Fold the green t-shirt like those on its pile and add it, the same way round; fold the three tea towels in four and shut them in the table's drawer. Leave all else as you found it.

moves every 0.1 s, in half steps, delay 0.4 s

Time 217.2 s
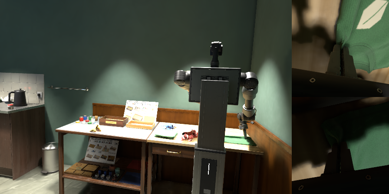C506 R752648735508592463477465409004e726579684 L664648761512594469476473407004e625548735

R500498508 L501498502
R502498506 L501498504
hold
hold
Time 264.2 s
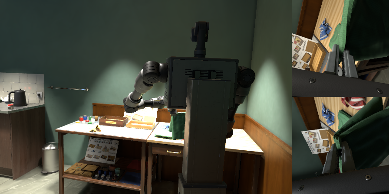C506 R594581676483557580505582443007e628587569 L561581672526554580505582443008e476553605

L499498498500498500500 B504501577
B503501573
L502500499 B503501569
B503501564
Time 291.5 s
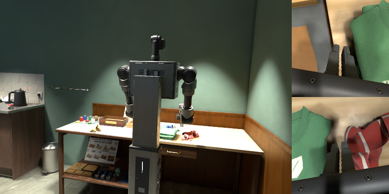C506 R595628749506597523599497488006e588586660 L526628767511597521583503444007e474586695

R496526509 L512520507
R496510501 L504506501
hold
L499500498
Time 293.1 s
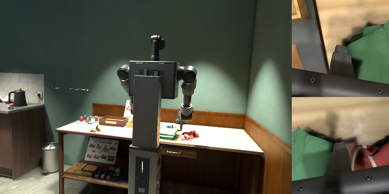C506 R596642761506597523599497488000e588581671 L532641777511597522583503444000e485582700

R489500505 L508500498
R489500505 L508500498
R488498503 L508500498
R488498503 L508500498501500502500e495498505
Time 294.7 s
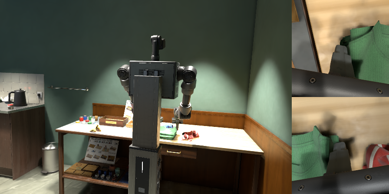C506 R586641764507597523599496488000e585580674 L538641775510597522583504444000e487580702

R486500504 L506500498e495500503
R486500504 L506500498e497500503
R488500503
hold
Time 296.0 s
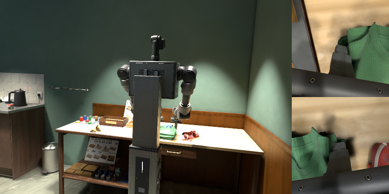C506 R584639764506597523599497488000e584580673 L538639775511597522583503444000e485581702

R503450450506494498515 L479450458505504495515
R499460440504492501500 L484458446505506495500
R497468433504492501515 L485464436503506495515
R496472429504492501500 L488470429503506495500
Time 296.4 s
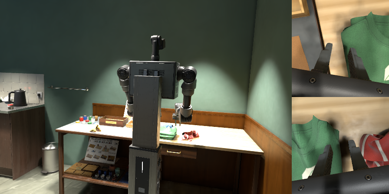C506 R587627756505596529599497490039e586585663 L533626770514596525582503442039e477585696

R495474427504492499516 L488470429503506495516
R494474429504490499500 L488472431503506495500
R494474429504490499516 L488472431503506495516
R494474429504492501500 L488472431503506495500
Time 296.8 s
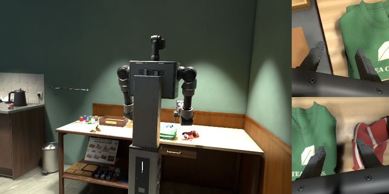C506 R587618744504594533600498495067e585588652 L529617759519594528580502439067e468588690

R495474433504492501508 L487472435503506495507
R496480445504494499500 L490476447
R496486462502496499500 L494484462501502498500
R499494482 L499492482
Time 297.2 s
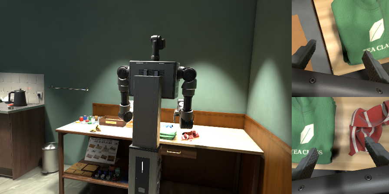C506 R586612729502593536600497502097e583591638 L526611745524593530577501436097e458590684

hold
hold
hold
hold
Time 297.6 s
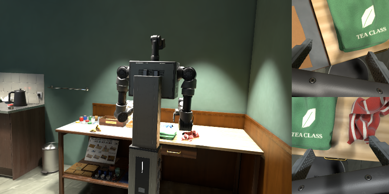C506 R585607718500592539600497506105e579591627 L524606733527591531575500434104e449590682

R503512497498502501494
R505528495496506499485
R508546492494510500500
R510554489492512500490
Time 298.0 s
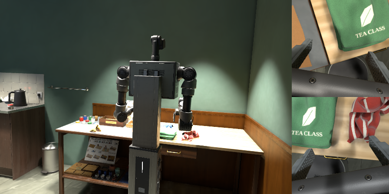C506 R585607717500592539600497506105e579591626 L524606733527591531575500434104e449590682

R511558487490512501500
R511560485489512499490
R509560487489512499500
R509558487490512501496
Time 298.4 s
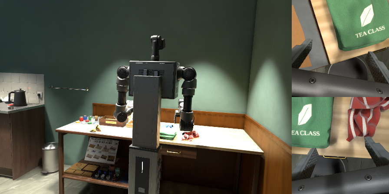C506 R586613716502593536600497502090e581591625 L524606733527591531575500434104e449590682

R508546492492510500500
R506532492494508500500
hold
R501504498
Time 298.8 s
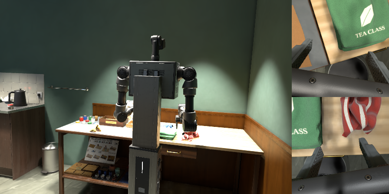C506 R588625713505596529600497494070e587591622 L524606732527591531575500434104e449590682

hold
hold
hold
R501510504499506502496
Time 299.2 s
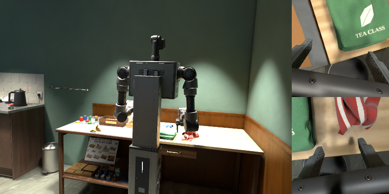C506 R589632712507597524599496488066e589591622 L524606733527591531575500434104e449590682

R502522508497514503489
R505534511493522504500
R507542513491526506486
R507546513491528506500
R507546511493528506500
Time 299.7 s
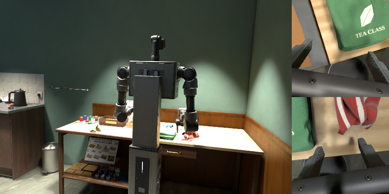C506 R589633712506597524599497487066e588591622 L524606733527591531575500434104e449590682

R506546509497518503500
R504548507
R503538505
R501524504500500500497
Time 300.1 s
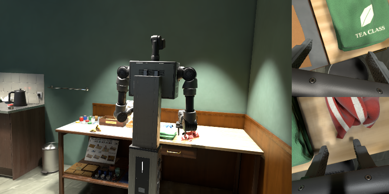C506 R590641714506598517595499470048e587591627 L524606733527591531575500434104e449590682

R500512500
R500504500
hold
hold
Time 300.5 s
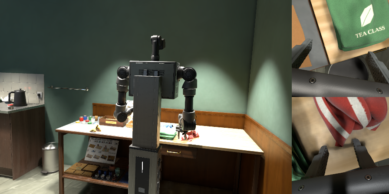C506 R591651716506599515592500462048e586591631 L524606733527591531575500434104e449590682

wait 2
R500500500
R500502500
R500504500
R500504500
R500504500500500500494
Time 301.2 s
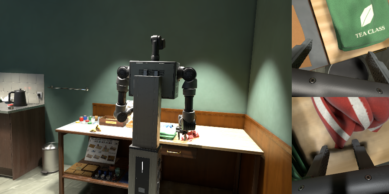C506 R592652716506599515592500462045e586591631 L524606733527591531575500434104e449590682

R500504500
R500504500
R500504500
R500506500500500500493
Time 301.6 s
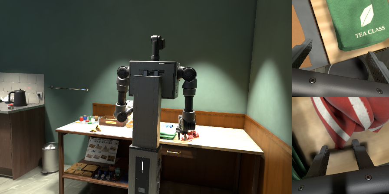C506 R592653716506599515592500462045e586591631 L524606733527591531575500434104e449590682

R500504500
hold
hold
R500504500500500500493
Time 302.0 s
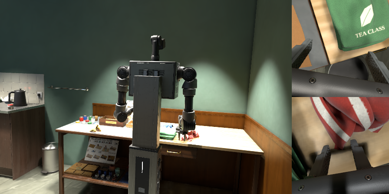C506 R592653716506599515592500462034e586591631 L524606732527591531575500434104e449590682

hold
hold
hold
R500504500500500500493
hold
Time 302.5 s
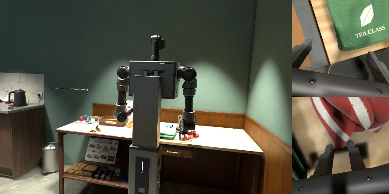C506 R592653716506599514592500462027e586591631 L524606732527591531575500434104e449590682

hold
hold
R500504500500500500493
hold
hold
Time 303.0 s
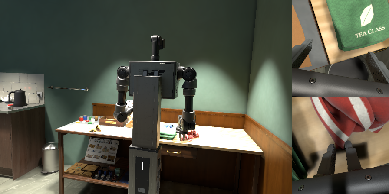C506 R591653716506599514592500462020e586591631 L524606732527591531575500434104e449590682

hold
R500504500500500500495
hold
R500504500500500500497
hold
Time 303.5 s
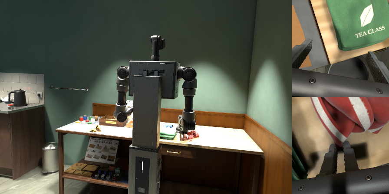C506 R591653716506599514592500462014e586591631 L524606732527591531575500434104e449590682

hold
hold
hold
hold
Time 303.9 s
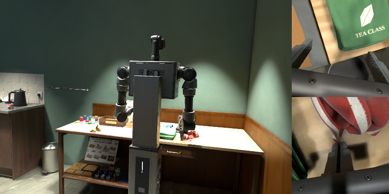C506 R591653716506599515592500462003e586591631 L524606732527591531575500434104e449590682

hold
R500502500
hold
R500504500
hold
hold
hold
hold
hold
hold
hold
hold
hold
hold
R500502500
hold
R500504500
hold
hold
hold
hold
hold
hold
hold
hold
hold
hold
R500502500
hold
R500504500
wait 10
R500502500
hold
R500504500
hold
hold
hold
hold
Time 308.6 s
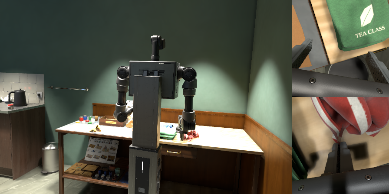C506 R591653716506599514592500462003e586591631 L524606732527591531575500434104e449590682

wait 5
R502492501
R505482503
R511468510502498499500
R514462513504496499500
R517458516506494498500
R520460520508492498500
R520462522508490498500
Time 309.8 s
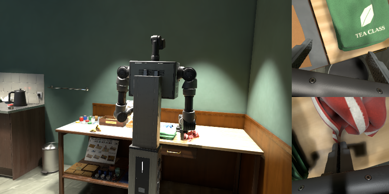C506 R592651717506599514593500462003e586591631 L524606733527591531575500434104e449590682

R520462522508490498500
R520462520508490498500
R522462519507490496500
R517470516507492496500
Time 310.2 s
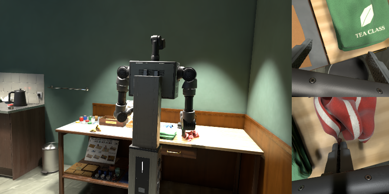C506 R596642720506598519594501467003e586591632 L524606733527591531575500434104e449590682

R512478513
R505490505502498499500
R502496501
hold
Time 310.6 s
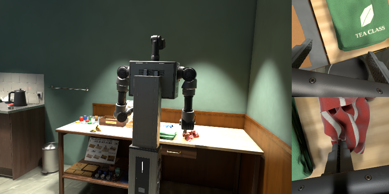C506 R600635724507597525597500474003e585591634 L524606733527591531575500434104e449590682

hold
hold
hold
hold
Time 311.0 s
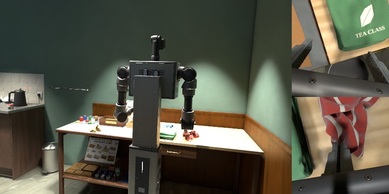C506 R601633725507596527597500475003e585591635 L524606733527591531575500434104e449590682

R506486507503496497500
R514468513508490492500
R524450521512484489500
R529440525513480486500
R532434529516478483500
R532432529516478481500
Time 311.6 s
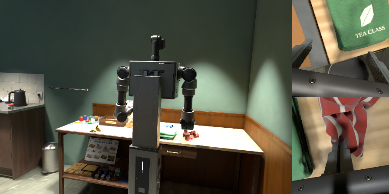C506 R601632726507596527597500476003e585591635 L524606733527591531575500434104e449590682

R532432529516478481500
R530432527516478481500
R528430528515480479500
R527428526514482476500
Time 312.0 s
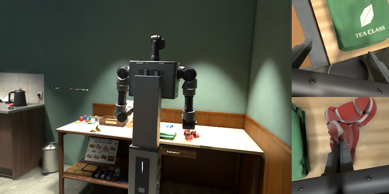C506 R607620731512592537599492489003e588591637 L524606733527591531575500434104e449590682

R527428524512482474500
R525430524512482474500
R526428526514482476500
R526426526514480476500
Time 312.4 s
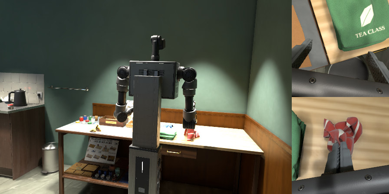C506 R613606737518585550598478503003e590590640 L524606733527591531575500434104e449590682

R523426525514482474500
R523426523514484474500
R526426522511484472500
R526428520509486471500
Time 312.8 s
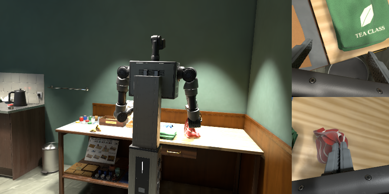C506 R619591742526576560591460512003e600588642 L524606733527591531575500434104e449590682

R526426520508488469500
R525426518506488469500
R522426519506486469500
R522424519508486469500
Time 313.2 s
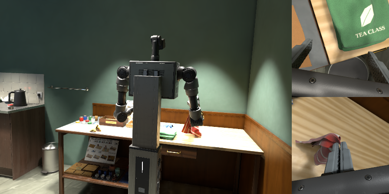C506 R624576747531565570580442519003e606586647 L524606733527591531575500434104e449590682

R522424519508488469500
R523422517506490469500
R522422513506492469500
R521424509505494472500
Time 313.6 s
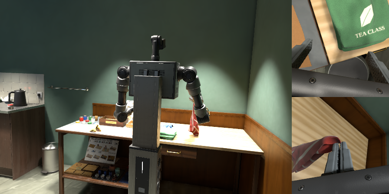C506 R629560751537554576563425522003e619581652 L524606733527591531575500434104e449590682

R521422509505494472500
R517422510505494472500
R517420508506496469500
R519424508505496470500
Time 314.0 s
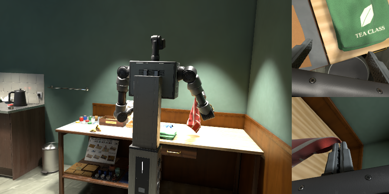C506 R633544754542541581543412522003e630573656 L524606733527591531575500434104e449590682

R518438506504496476500
R509460504502496485500
R502476501502498491500
hold
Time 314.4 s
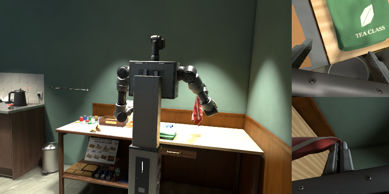C506 R637530756546531584526406521003e638565662 L524606733527591531575500434104e449590682

R500498500
hold
hold
hold
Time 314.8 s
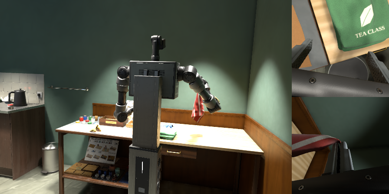C506 R640519757548521585510402519002e642560664 L524606733527591531575500434104e449590682

hold
hold
hold
hold
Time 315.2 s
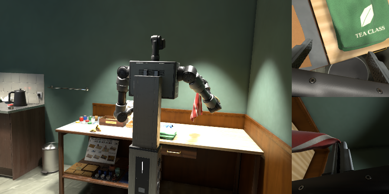C506 R640519757548521585510402519002e643559664 L524606733527591531575500434104e449590682

hold
hold
hold
hold
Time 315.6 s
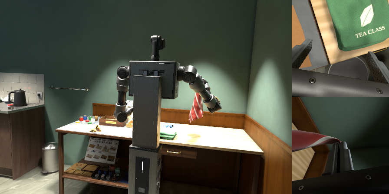C506 R640519757548521585510402519002e643559664 L524606733527591531575500434104e449590682

hold
hold
hold
hold
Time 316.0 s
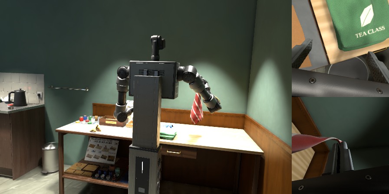C506 R640519757548521585510402519002e643559664 L524606733527591531575500434104e449590682

hold
hold
hold
hold
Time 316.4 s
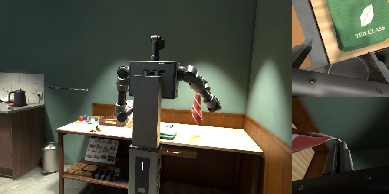C506 R640519757548521585510402519002e643559664 L524606733527591531575500434104e449590682

hold
hold
hold
hold
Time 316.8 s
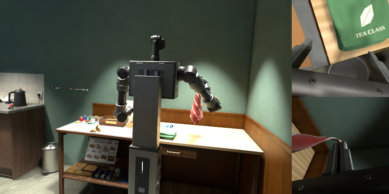C506 R640519757548521585510402519002e643559664 L524606733527591531575500434104e449590682

hold
hold
hold
hold
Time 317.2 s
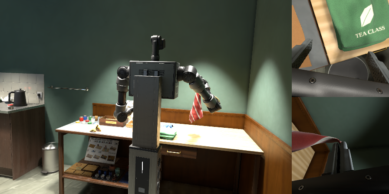C506 R640519757548521585510402519002e643559664 L524606733527591531575500434104e449590682

hold
hold
hold
hold
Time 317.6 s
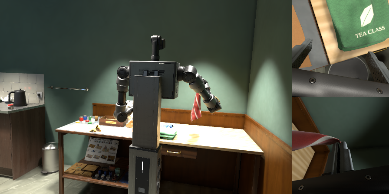C506 R640519757548521585510402519002e643559664 L524606733527591531575500434104e449590682

hold
hold
hold
hold
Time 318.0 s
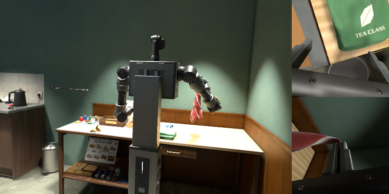C506 R640519757548521585510402519002e643559664 L524606733527591531575500434104e449590682

hold
hold
hold
hold
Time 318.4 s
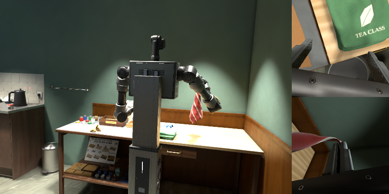C506 R640519757548521585510402519002e643559664 L524606733527591531575500434104e449590682

R500500500500500500497
hold
hold
R499498498500500500505
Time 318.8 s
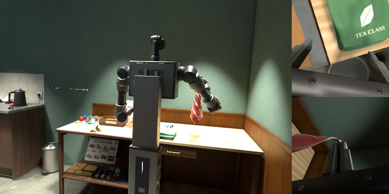C506 R640519757548521585510402519002e643559664 L524606733527591531575500434104e449590682

hold
hold
R500498500
hold
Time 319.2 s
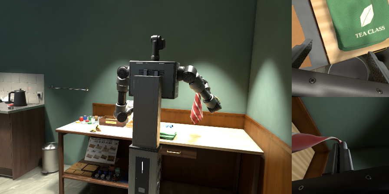C506 R640519757548521585510402519002e643559664 L524606733527591531575500434104e449590682

hold
hold
hold
hold
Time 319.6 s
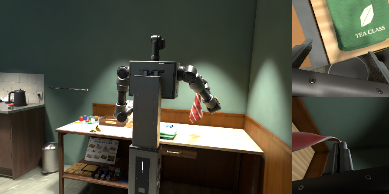C506 R640519757548521585510402519002e642560664 L524606733527591531575500434104e449590682

hold
hold
hold
hold
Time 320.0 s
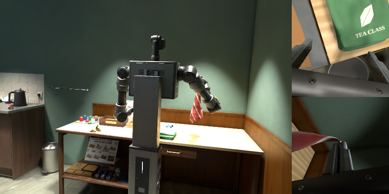C506 R640519757548521585510402519002e642560664 L524606733527591531575500434104e449590682

hold
hold
hold
hold
